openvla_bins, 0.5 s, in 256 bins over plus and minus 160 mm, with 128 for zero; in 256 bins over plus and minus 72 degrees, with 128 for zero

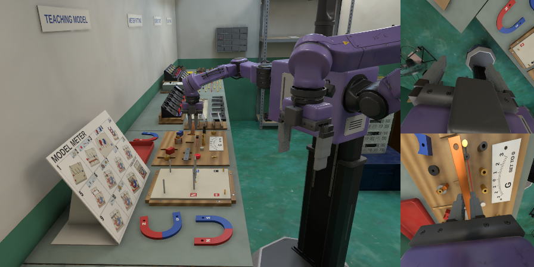R -34 -31 1410, 2 94 35, 100 0 -5, 17. L 225 47 657, 2 94 35, -49 -30 82, 94. Base. Camera 558, -2 -94 -35

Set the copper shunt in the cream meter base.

155 151 37 128 128 128 1 128 128 128 128 128 128 255 128 128 128
